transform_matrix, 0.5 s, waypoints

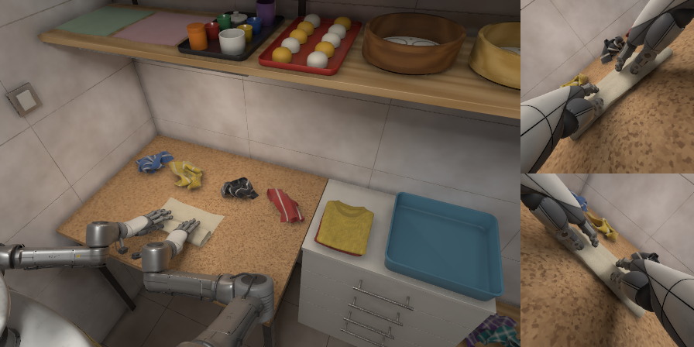R 540 150 797, 16 3 -99, 97 20 16, 40, tips 30 102 104, 29 151 109, 4 166 110, -19 157 105. L 542 289 792, 16 -4 -99, -96 20 -17, 39, tips 30 -103 102, 30 -151 108, 5 -165 110, -19 -156 105. Base. Camera 83 -433 1806, 64 33 -69, 41 -91 -5
right matrix: -0.198 0.967 0.158 0.540 0.980 0.196 0.031 0.150 -0.001 0.161 -0.987 0.797; gripper: 0.040; thumb: 0.030 0.102 0.104; index: 0.029 0.151 0.109; middle: 0.004 0.166 0.110; ring: -0.019 0.157 0.105
left matrix: -0.206 -0.965 0.162 0.542 -0.978 0.203 -0.040 0.289 0.006 -0.167 -0.986 0.792; gripper: 0.039; thumb: 0.030 -0.103 0.102; index: 0.030 -0.151 0.108; middle: 0.005 -0.165 0.110; ring: -0.019 -0.156 0.105
base: 0.000 0.000 0.000

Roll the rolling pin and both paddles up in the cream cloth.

right matrix: -0.198 0.975 0.097 0.533 0.980 0.197 0.017 0.149 -0.002 0.099 -0.995 0.816; gripper: 0.041; thumb: 0.030 0.104 0.102; index: 0.029 0.155 0.105
left matrix: -0.202 -0.974 0.099 0.535 -0.979 0.201 -0.018 0.289 -0.002 -0.100 -0.995 0.814; gripper: 0.040; thumb: 0.031 -0.104 0.102; index: 0.029 -0.155 0.105
